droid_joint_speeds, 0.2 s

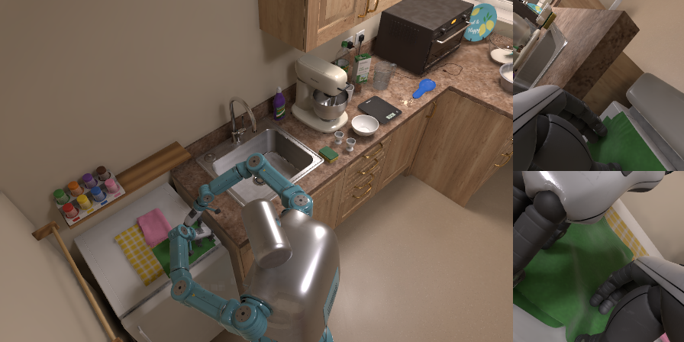R joints 97 36 -113 81 104 -29 -29, 583 -152 866, 11 -6 -99, 45 89 0, 37, tips 15 21 124, 21 73 125, 4 73 125. L joints 77 -1 -79 55 99 -65 -72, 493 -104 867, 11 -6 -99, 44 90 -1, 36, tips 15 -21 124, 21 -72 125, 4 -73 125. Torso joints 293. Base. Camera -193 579 2399, 32 -58 -75, -91 -41 -6

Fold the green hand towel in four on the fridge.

[0.01, 0.01, -0.01, 0.02, -0.01, 0.00, 0.02, 0.82, 0.005, 0.066, -0.015, 0.000, -0.036, -0.005, 0.000, -0.017, -0.001, 0.00, 0.00, 0.00, 0.01, 0.00, 0.00, 0.01, 0.81, 0.001, -0.058, -0.015, 0.000, 0.036, -0.011, 0.000, 0.017, -0.009, 0.000, 0.000, 0.000, 0.00]
